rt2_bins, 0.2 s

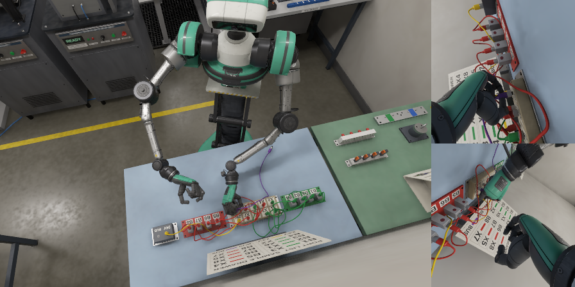R 662 -65 1047, 90 41 -17, -41 91 1, 15, tips 17 26 107, 17 68 108, 6 43 74, -10 40 66, -21 39 59. L 630 131 904, 55 70 -46, -81 58 -9, 2, tips 15 -35 105, 18 -58 108, 6 -45 62, -10 -43 55, -22 -42 50. Base. Camera 865 102 2021, -46 -12 -88, -20 98 -3

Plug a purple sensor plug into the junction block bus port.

0 128 128 128 128 128 128 216 128 128 128 128 128 128 128 128 128 128 128 128 128 128 128 128 128 122 128 128 128 255 128 125 125 129 131 126 128 128 129 128 128 128 128 128 128 128 128 128
